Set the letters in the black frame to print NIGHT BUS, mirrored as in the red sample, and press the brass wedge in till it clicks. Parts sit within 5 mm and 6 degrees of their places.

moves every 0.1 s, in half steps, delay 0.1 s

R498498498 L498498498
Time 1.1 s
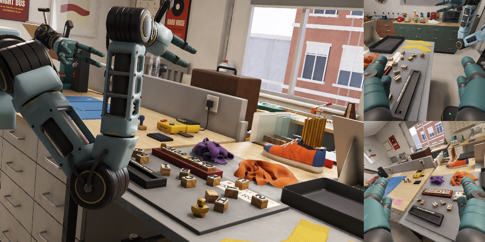C511 R491501500526512596588537471112t519434631i519566631m481566631r481434631e471571441 L421523589576522439438499422112t519566631i519434631m481434631r481566631e341569592

B501498496
B502492486
B504484471
B506475457
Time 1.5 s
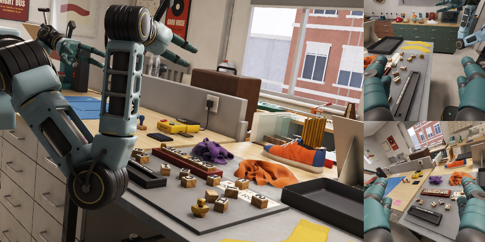C511 R492501496529512595587537469112t519434631i519566631m481566631r481434631e472570439 L425523588575521437435499424112t519566631i519434631m481434631r481566631e344569592

B508469446
B509464437
B509460431
B509458427
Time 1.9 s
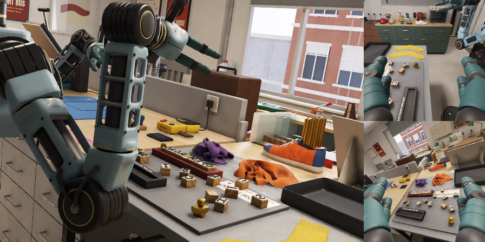C511 R505501467544512589581538455112t519434631i519566631m481566631r481434631e474571417 L454523568563522425423499436112t519566631i519434631m481434631r481566631e371569588

B509458426
B509459429
B508462435
L496500501 B507467443
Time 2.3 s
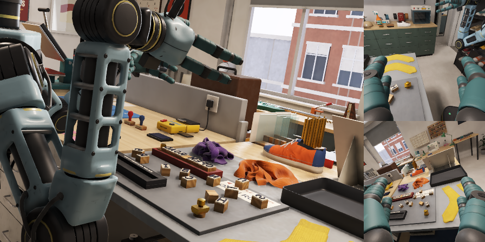C511 R511501431561512579571538440112t519434631i519566631m481566631r481434631e471570385 L481523540547522415412499452112t519566631i519434631m481434631r481566631e408569574

B506474454
B505481467
B503489480
hold
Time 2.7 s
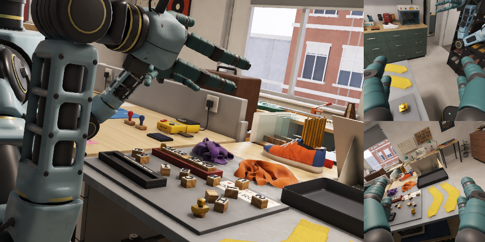C511 R512501403572512569561538430112t519434631i519566631m481566631r481434631e465570364 L499523515534522408406499465112t519566631i519434631m481434631r481566631e430570561

hold
hold
hold
hold
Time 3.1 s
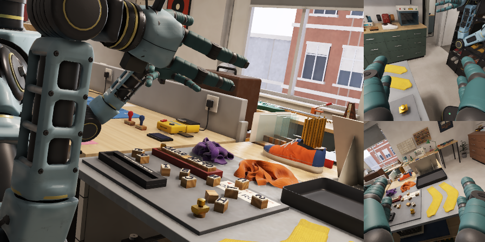C511 R511501403572512568560537430112t519434631i519566631m481566631r481434631e464570363 L499523516533522408406499466112t519566631i519434631m481434631r481566631e432569559

hold
R498508498e500508500 L498506498e500508500
R496522501e500524500 L496522501e500522500
R496540503e498542502 L496542503e500540500
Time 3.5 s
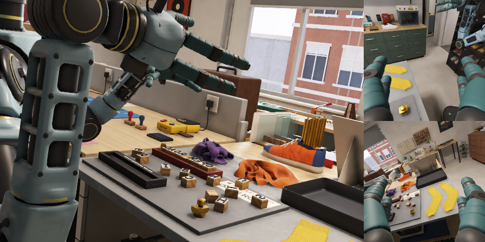C511 R512502402572512568560538430112t519434631i519566631m481566631r481434631e464571363 L499524515533522408406499466112t519566631i519434631m481434631r481566631e432570559

R498554500e496554503 L498554500e498552498
R498558500e496558503 L498558500e498556498
R498552498e502552498 L498552498e502554500
R496536499e505538495 L498536500e504540501
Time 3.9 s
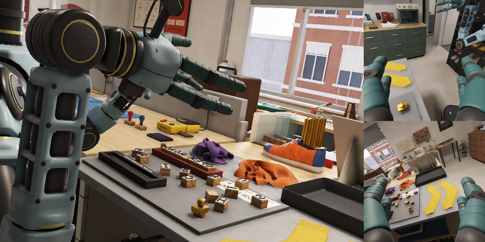C511 R512509403572512568560538430112t519434631i519566631m481566631r481434631e464578363 L499531515533522408406499466112t519566631i519434631m481434631r481566631e431577559

hold
L498506500
R498500500
hold
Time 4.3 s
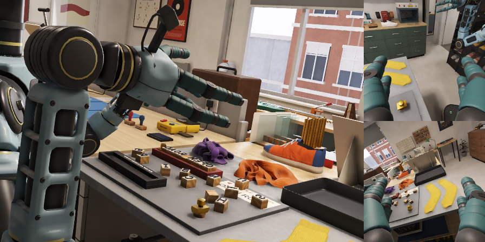C511 R512514403572512568560538430112t519434631i519566631m481566631r481434631e464583363 L499536515533522408406499466112t519566631i519434631m481434631r481566631e432582560

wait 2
L498496498496500503500
L499486494487500509500
L502474487473502520500e504498499
L505458483458504533500e504496501
L510442480442506546500e504496501
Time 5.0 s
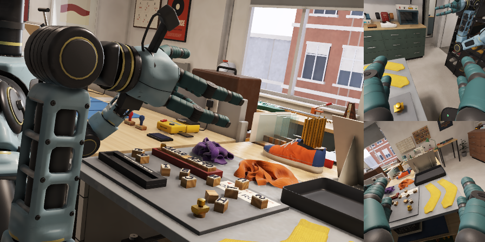C511 R512514403572512568560538430112t519434631i519566631m481566631r481434631e464583363 L499534514532518407406493466112t519566631i519434631m481434631r481566631e432582559

L517426482425508564500e506496501
L524412489412514581500e508496498
L535402503397522598500e510496498
L551398522385532615500e512496498
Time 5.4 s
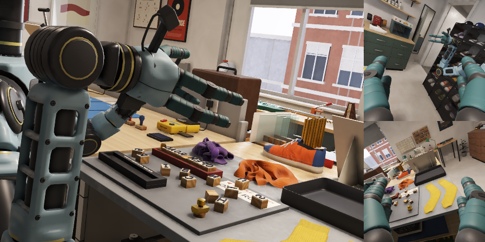C511 R512514403572512568560538430112t519434631i519566631m481566631r481434631e464583363 L502523511526492404413454480112t519566631i519434631m481434631r481566631e433581560

L572402545374544632500e512496498
L597418568362556646500e512496498
L627444591352568656500e512496498
L654484608341578663500e511496496
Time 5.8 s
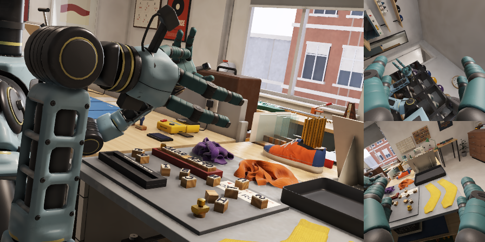C511 R512514403572512568560538430112t519434631i519566631m481566631r481434631e464583363 L512506517527449418465416541112t519566631i519434631m481434631r481566631e436580560

L677534619329584665500e513496495
L697592625311584667500e513494495
L703654628299574665500
L688702621299550657500
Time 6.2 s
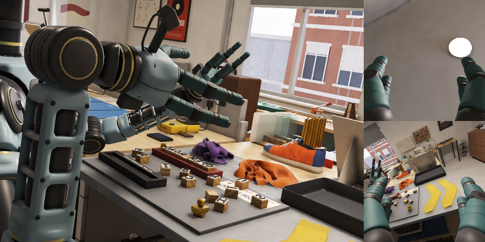C511 R512514403572512568560538430112t519434631i519566631m481566631r481434631e464583363 L539506535559430459550492586112t519566631i519434631m481434631r481566631e438578559

L652730598316526649500
L605738564341510642500e525490491
L556732534362504636500e525486493
L510710520375500629500e523480502
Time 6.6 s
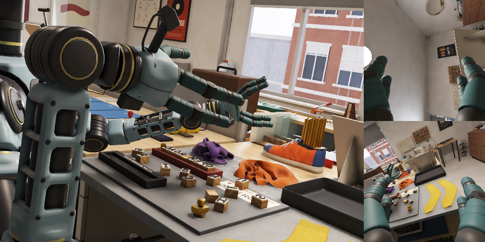C511 R512514403572512568560538430112t519434631i519566631m481566631r481434631e464583363 L568540554597477496523595523112t519566631i519434631m481434631r481566631e441576559

L469674529384496621500e519466514
L435624552390490610500e512454528
L412574571395486599500e506444538
L399530576403484585500e500442541
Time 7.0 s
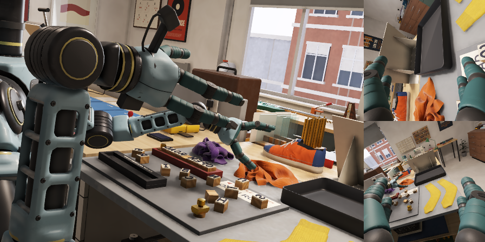C511 R512514402572512568560538430112t519434631i519566631m481566631r481434631e464583363 L567572559591541490459581458112t519566631i519434631m481434631r481566631e444573560

L397498568412484571500e496444540
L405478554426488558500e495448534
L416468539440492545500e495456527
L432466526453496532500e496466521
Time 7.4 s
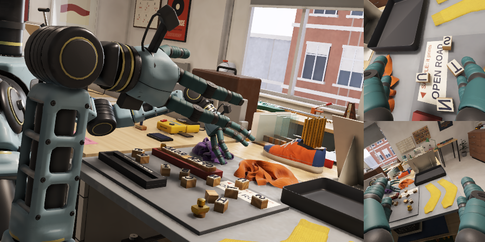C511 R512514403572512568560538430112t519434631i519566631m481566631r481434631e464583363 L551576569569565469440527425112t519566631i519434631m481434631r481566631e443564567

L452474516468498523500
L471482510
hold
hold
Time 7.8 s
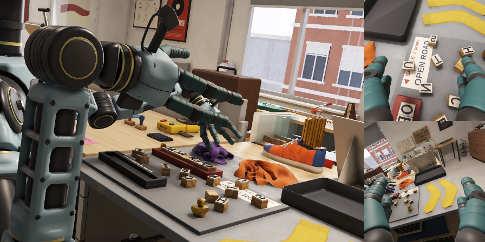C511 R512514403572512568560537430112t519434631i519566631m481566631r481434631e464583363 L542572572560567456440501420112t519566631i519434631m481434631r481566631e442560570

hold
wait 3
L496498499
hold
hold
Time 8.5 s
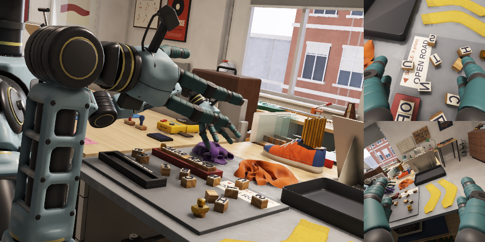C511 R512514403572512568560538430112t519434631i519566631m481566631r481434631e464583363 L541571573559567455439500420112t519566631i519434631m481434631r481566631e442559570

L496498501
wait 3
L498506498t500493500i500507500m500507500r500493500
L498516498t500488500i500512500m500512500r500488500
L498532498t500488500i500512500m500512500r500488500
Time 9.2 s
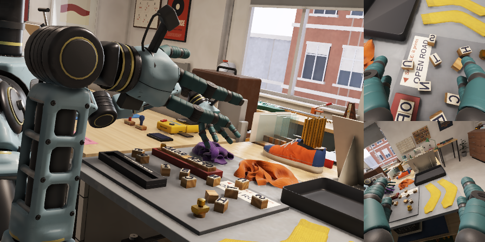C511 R512514403572512568560538430112t519434631i519566631m481566631r481434631e464583363 L541571573559567455439500420112t519565631i519435631m481435631r481565631e441560570

L498546498t500489500i500511500m500511500r500489500
L498558498t500489500i500511500m500511500r500489500
L498562498t500489500i500511500m500511500r500489500
L498564498t500489500i500511500m500511500r500489500
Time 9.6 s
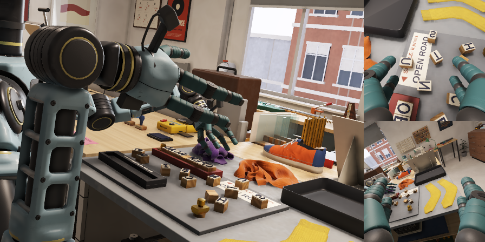C511 R512514403572512568560538430112t519434631i519566631m481566631r481434631e464583363 L541578573559567455439500420085t519550631i519449631m481449631r481551631e440562569

L498562498t500489500i500511500m500511500r500489500
L500560498t500489500i500511500m500511500r500489500
L498556498t500496500i500510500m500510500r500490500
L498552498t500496500i500505500m500505500r500495500
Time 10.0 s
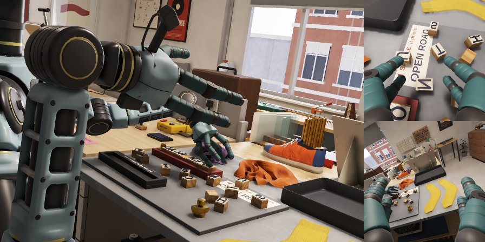C511 R512514403572512568560538430112t519434631i519566631m481566631r481434631e464583363 L541588573559567455439500420059t519536631i519461632m481461632r481539631e439566568

L498550498i500501499m500501499
L498544498t500491498i500510498m500510498r500490498
L498538498t500499500i500501500m500501500r500499500
L498528498i500501500m500501500r500499500
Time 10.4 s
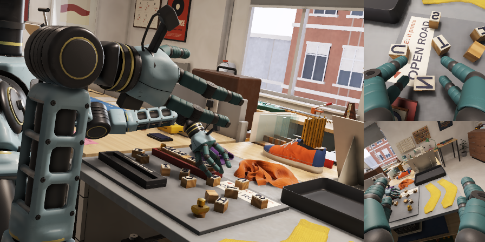C511 R512514403572512568560537430112t519434631i519566631m481566631r481434631e464583363 L541597572559567455439500420049t519532631i519467631m481467631r481533631e439569567

L498518498
hold
hold
hold
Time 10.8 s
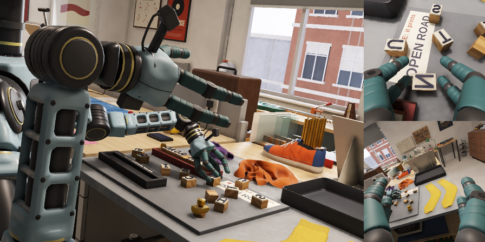C511 R512514403572512568560538430112t519434631i519566631m481566631r481434631e464583363 L541600572559567455439500420047t519532631i519469631m481469631r481531631e439570566

hold
Lt500495500i500505500m500505500r500495500
L498500500
Lt500495500r500495500
L498496500i500502500m500502500r500499500
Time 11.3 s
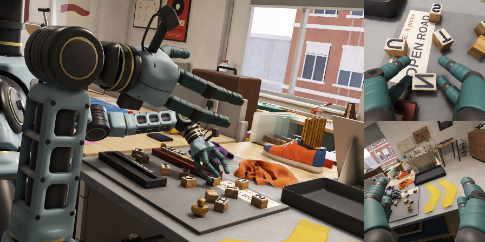C511 R512514403572512568560538430112t519434631i519566631m481566631r481434631e464583363 L541601572559567455439500420042t519529631i519471631m481471631r481529631e439570566

L498490498t500491497i500513497m500513497r500487496
L498482498t500482494i500526491m500526491r500473490
L498468498t500477491i500534485m500535485r500464484
L496456499t500505502i500494502m500501500r500499500
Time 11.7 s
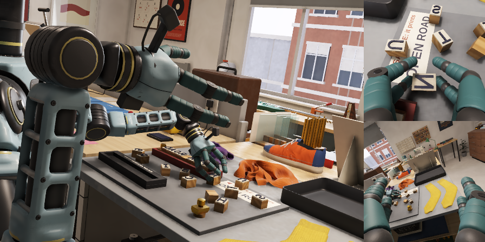C511 R512514403572512568560538430112t519434631i519566631m481566631r481434631e464583363 L541599572559567455439500420013t519516628i519487627m481474631r481525630e439570566

L489446496500502500500r500500501
L478442492500504498500m500502501
L458446484502506498500
L434454475504508497500r500497500
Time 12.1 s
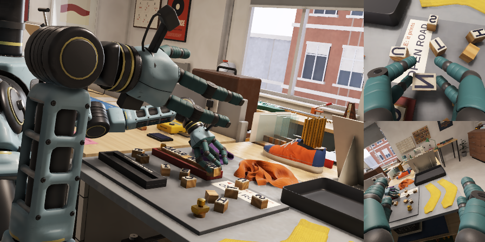C511 R512514403572512568560538430112t519434631i519566631m481566631r481434631e464583363 L539591572559567455439500421029t519524631i519479630m481473631r481527632e438568568

L405468464503512495500m500504499e405510534
L381478455505516495500m500504499r500496499
L365488448505518495500r500495499
L360494443505520495500m500504499
